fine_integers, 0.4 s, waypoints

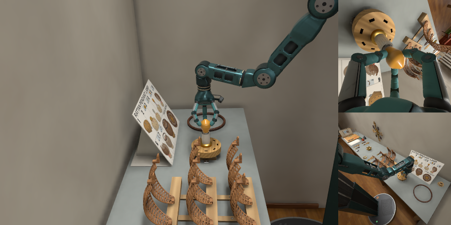R 448 222 164, -39 50 -78, -49 61 63, 40, tips 0 -27 151, 25 15 152, -25 14 151. Base. Camera -319 1245 855, 62 -65 -44, -74 -67 -7
44826,22167,16372,9142,-26221,-9292,4043,0,-2739,15070,2535,1463,15152,-2501,1444,15107,0,0,0

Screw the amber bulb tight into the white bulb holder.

44342,22079,16330,-4002,-30208,-10782,2559,0,-1545,14586,435,463,14152,-501,444,14207,21,0,0
